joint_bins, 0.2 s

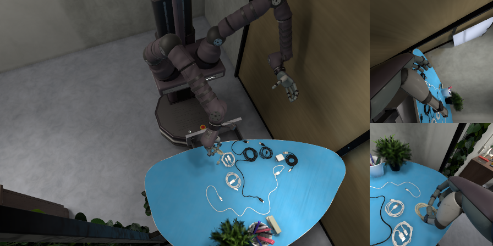R joints -36 45 -24 88 126 -44 -58, 677 -49 934, 28 16 -95, 48 -88 -1, 0, tips 17 31 122, 18 46 124, 7 38 66, -9 37 57, -23 36 52. L joints 75 29 15 116 101 64 -62, 495 430 971, 73 -68 8, -67 -69 27, 114, tips 15 24 137, 21 -109 141, 4 -109 141, -13 -110 136, -28 -111 118. Torso joints 516. Camera 1048 -274 2103, -45 10 -89, 32 95 -6

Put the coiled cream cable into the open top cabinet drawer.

111 123 128 145 129 115 148 0 128 128 128 128 128 128 128 128 128 128 128 128 128 128 128 128 128 128 128 128 128 128 255 128 128 128 128 128 128 128 128 128 128 128 128 128 128 128 128
